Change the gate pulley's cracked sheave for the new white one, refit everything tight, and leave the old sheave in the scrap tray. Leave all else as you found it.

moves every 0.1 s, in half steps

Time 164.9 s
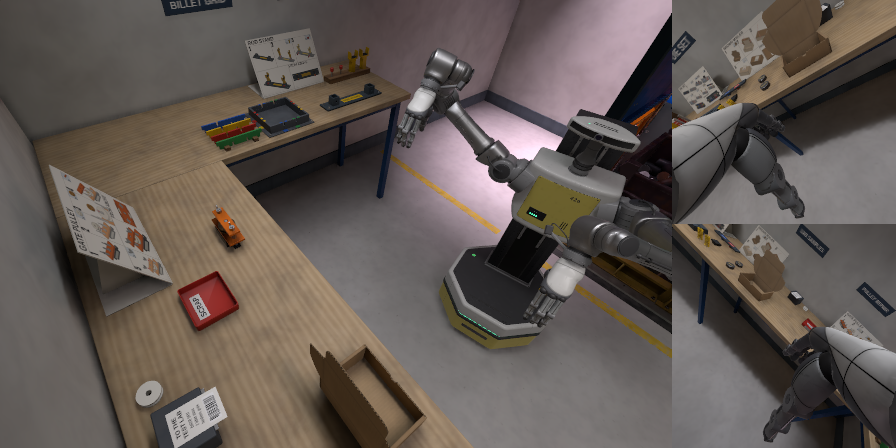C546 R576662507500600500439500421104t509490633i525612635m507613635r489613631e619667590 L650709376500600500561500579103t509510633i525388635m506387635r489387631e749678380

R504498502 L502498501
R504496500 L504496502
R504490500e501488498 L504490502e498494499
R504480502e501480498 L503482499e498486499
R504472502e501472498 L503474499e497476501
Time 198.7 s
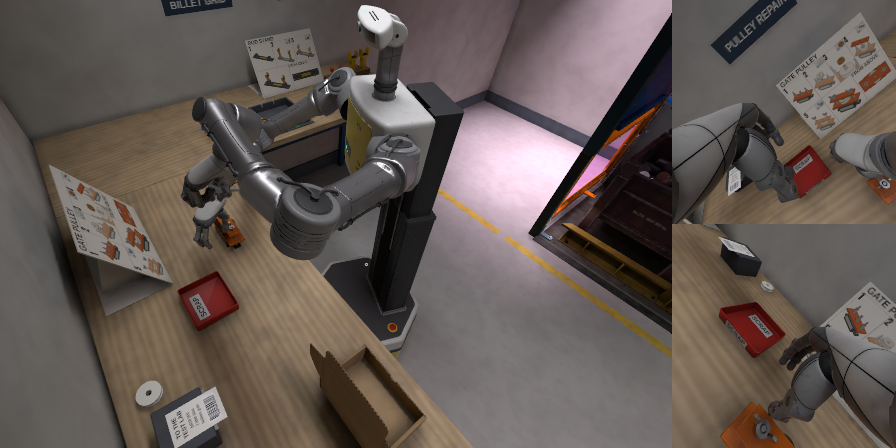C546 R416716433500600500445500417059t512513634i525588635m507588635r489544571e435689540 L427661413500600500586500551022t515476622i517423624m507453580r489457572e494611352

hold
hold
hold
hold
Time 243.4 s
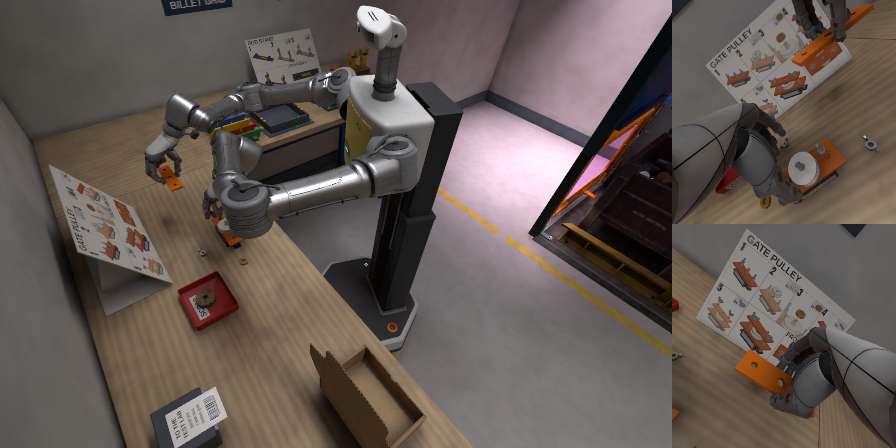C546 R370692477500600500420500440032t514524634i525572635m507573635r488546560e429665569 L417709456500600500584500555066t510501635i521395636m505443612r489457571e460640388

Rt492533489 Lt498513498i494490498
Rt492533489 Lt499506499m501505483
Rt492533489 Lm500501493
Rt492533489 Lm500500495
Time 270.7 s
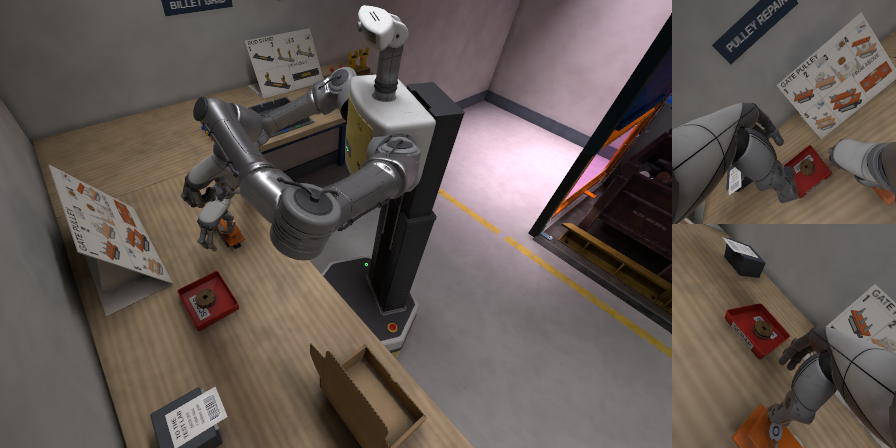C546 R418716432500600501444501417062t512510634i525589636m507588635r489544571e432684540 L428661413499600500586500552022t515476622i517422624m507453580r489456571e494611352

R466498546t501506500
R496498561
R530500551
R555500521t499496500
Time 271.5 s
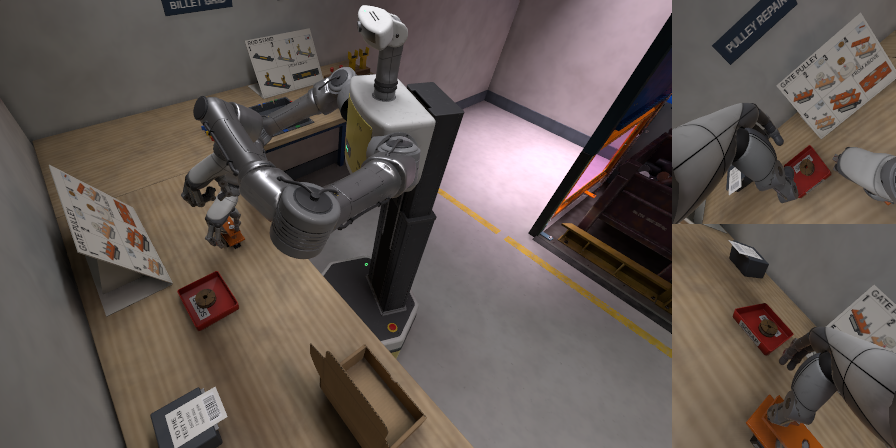C546 R424716433500600500445500417064t512508634i525589636m507588635r489544571e434686542 L427660414500600500586500552022t515476622i517422624m507453580r489456571e494611352

R480498481
R480498495t501507500
R485496499t502510501
Rt502512501
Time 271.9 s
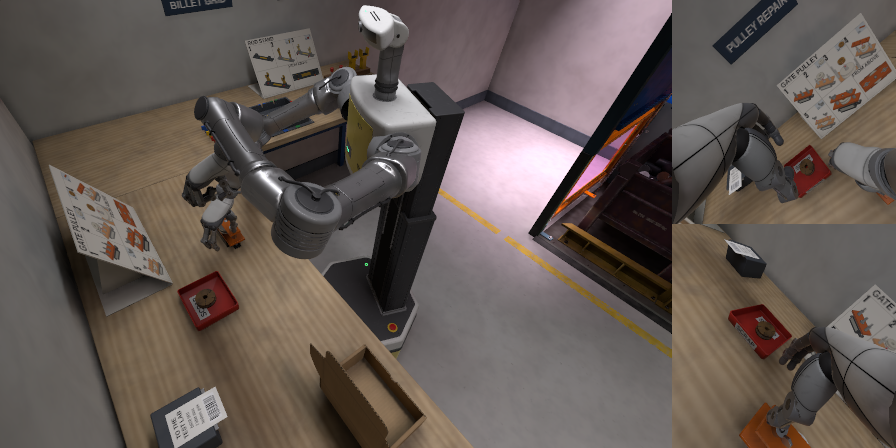C546 R422716432500600500444500417068t511504634i525589636m507588635r489544571e433685540 L428660414499600500586501552022t515476622i517422624m507453580r489456571e494611352

R490498502t502514500
R490498502t503516500
Rt503518500
Rt503519500
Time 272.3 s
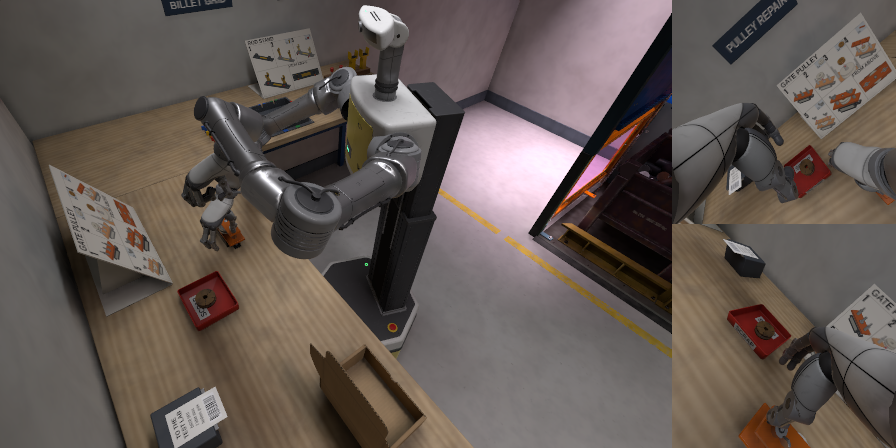C546 R421716432500600500444500417067t511505634i525589636m507588635r489544571e433685540 L428660414499600500586501552022t515476622i517422624m507453580r489456571e494611352

Rt503520499
Rt504521499
Rt504522499
R496496503t501507500i500498500m500498500
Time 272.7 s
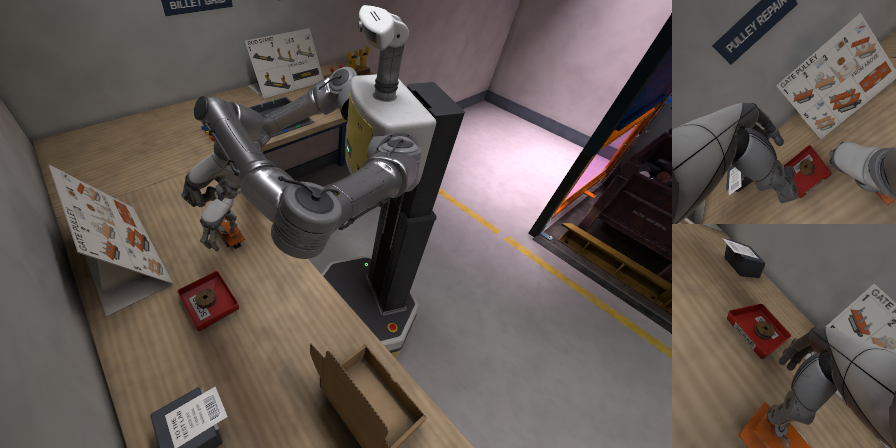C546 R421716432500600500443500418065t511507634i525589636m507588635r489544571e433685540 L428660414499600500586501552022t515476622i517422624m507453580r489456571e494611352

R512492508t500502500i500494500m500494500
R521482515499496502500t500501500i500491500m500491500
R514458521500492500500t500498500i500490500m500490500
R496446538500484500500t501509500i500498500m500498500
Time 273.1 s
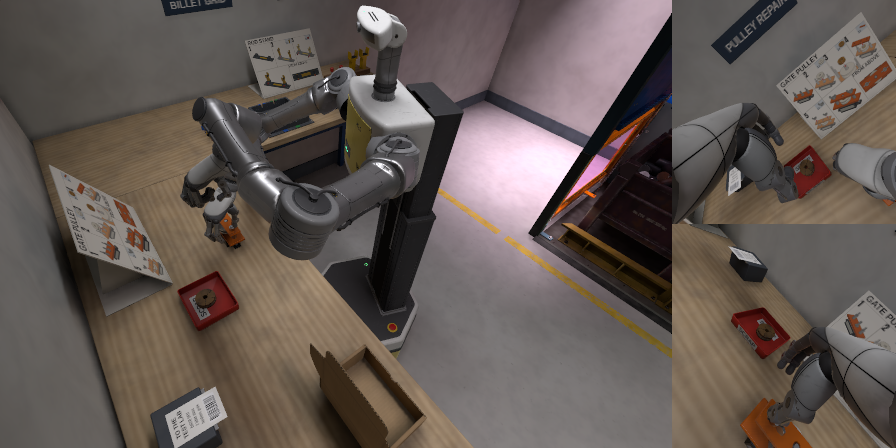C546 R423710435500600500447500415054t512508634i525578636m507578635r489544571e432683542 L427661413500600500586500552022t515476622i517422624m507453580r489456571e494611352

R473464572500466500500t500501500i500499500m500501500
R456488601501450498500t500502500i500497500m500498500
R448498613501444498500t500503500
R448498613498444499500t501508500
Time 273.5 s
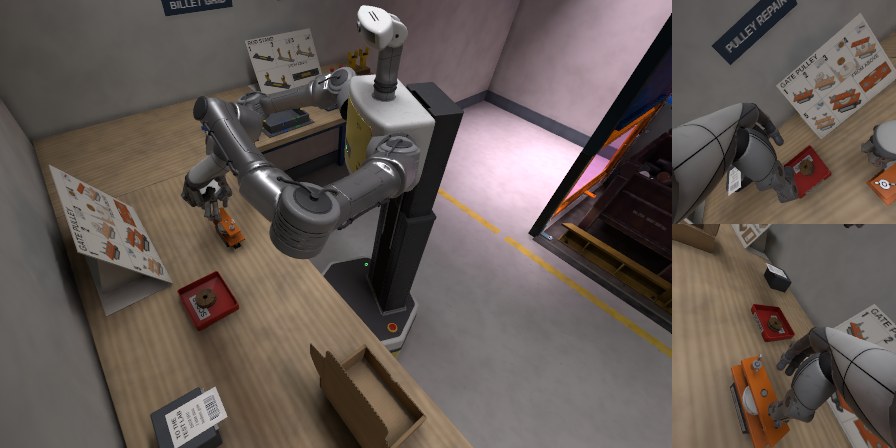C546 R414708456499600500481500402046t513514634i525576636m507576635r489544571e430673564 L427660414499600500586500552022t515476622i517422624m507453580r489456571e494611352

R449496611499446497500t502510500
R450500609501446498500t501506500
R453506604501446498500t501505500
R459522587501452498500t500505499i500498499m500498499
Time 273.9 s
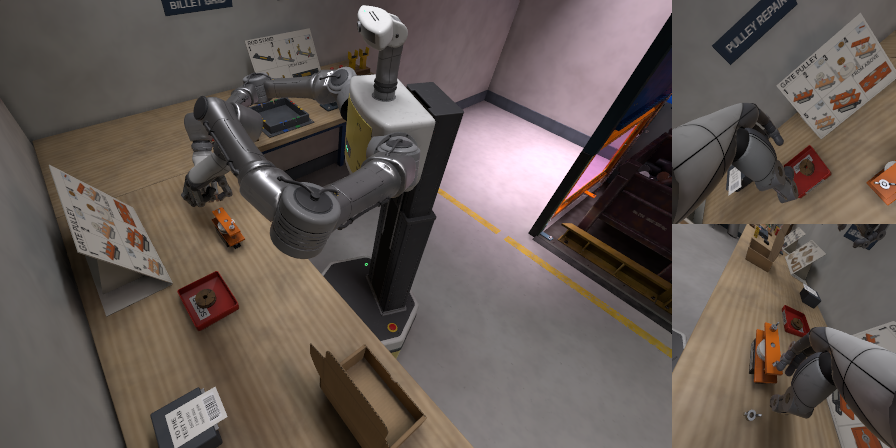C546 R404709480499600500522500402037t514523634i525575636m507576635r489544571e433661582 L427660414499600500586501552022t515476622i517422624m507453580r489456571e494611352

R475554555501472498500t501519496i499491498m500491498r500500498
R489578526t500501500i500501500m500500501r500499501
R498574508t499497501m500503501
R502554501r500500501
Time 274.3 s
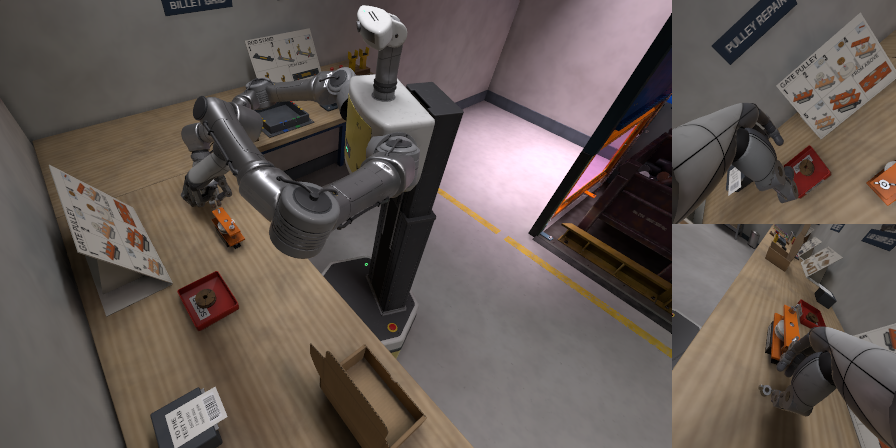C546 R401724485501600500530500405032t515527634i525575635m507575635r489543571e435667583 L427661414500600500586500552022t515476622i517422624m507453580r489456571e494611352

R504526502
hold
R502498501499500502500
hold
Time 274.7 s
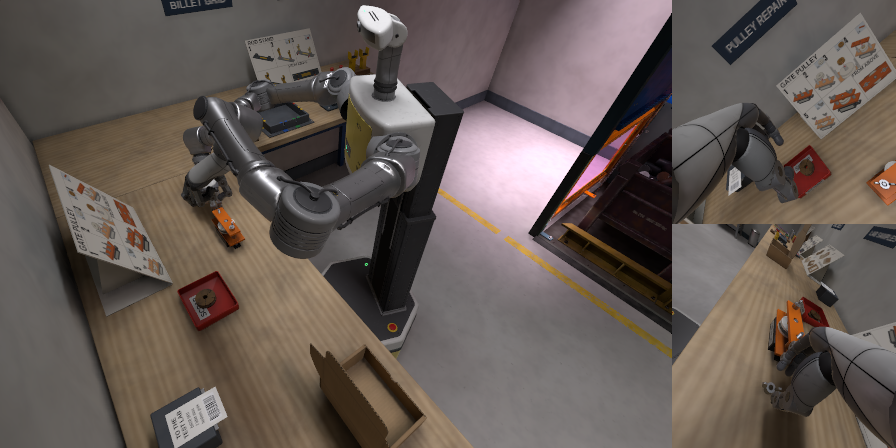C546 R401726485500600500530500404033t515526634i525576635m507576635r489544571e436669583 L427660414500600500586500552022t515476622i517422624m507453580r489456571e494611352

R503504499500496500500
R502522496500486500500
R500538496499480502500
R501542498500486500500
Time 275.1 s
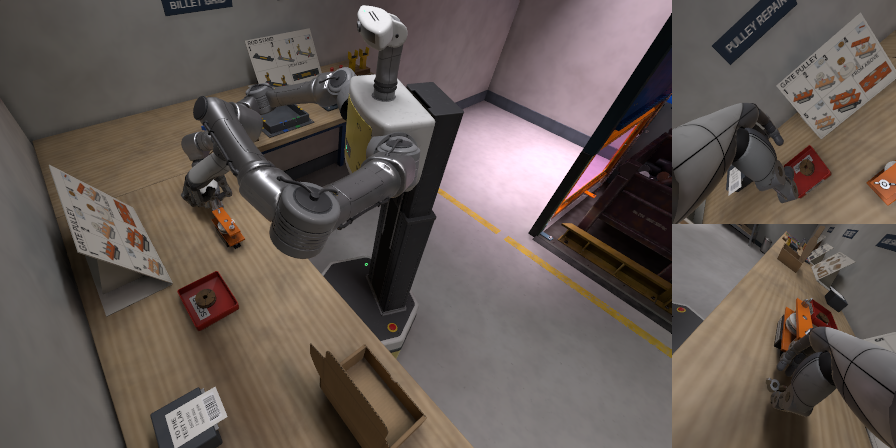C546 R401733484500600500539500408033t515526634i525576635m507576635r489544571e435671580 L427661414500600500586500552022t515476622i517422624m507453580r489456571e494611352

R502536501
R501518503
hold
hold
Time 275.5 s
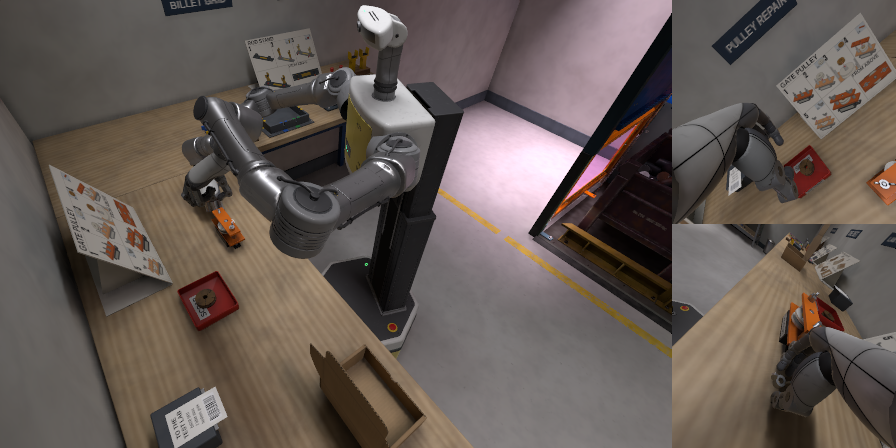C546 R401736484500600500540500408033t515526634i525575635m507576635r489544571e436674578 L427660414499600500586500552022t515476622i517422624m507453580r489456571e494611352

Rt500499500
Rt500502500i500498500m500498500
Rt501505500i500495500m500495500
Rt501509500i500491500m500491500
Rt502510500i500490500m500490500
R503500499t500503499i500499499m500499499
